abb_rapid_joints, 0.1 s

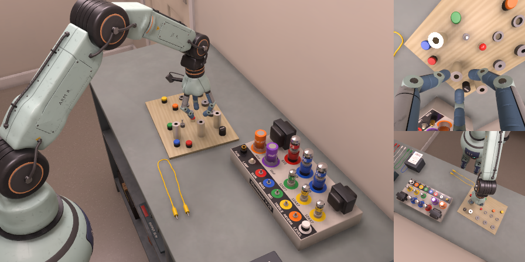R joints -19 40 83 -3 52 9, 546 190 108, 1 -1 -100, 98 21 1, 36, tips 0 -26 146, 23 13 147, -22 13 146. Torso joints 308. Base. Camera 84 -777 951, 32 68 -66, 89 -46 -4
MoveAbsJ [-19.3,40.3,82.7,-3.0,51.6,8.9], vmax, fine, tool0;
g_MoveTo 36.1;
Set_thumb [0.0,-26.1,146.3];
Set_index [22.8,13.1,146.6];
Set_middle [-22.3,13.0,146.5];
Set_torso [308.3];
Set_base [0.0,0.0,0.0];

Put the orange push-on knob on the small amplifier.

MoveAbsJ [-24.1,43.0,78.5,-3.0,53.2,12.6], vmax, fine, tool0;
Set_thumb [0.0,-26.4,146.2];
Set_index [23.1,13.5,146.6];
Set_middle [-22.4,12.5,146.4];
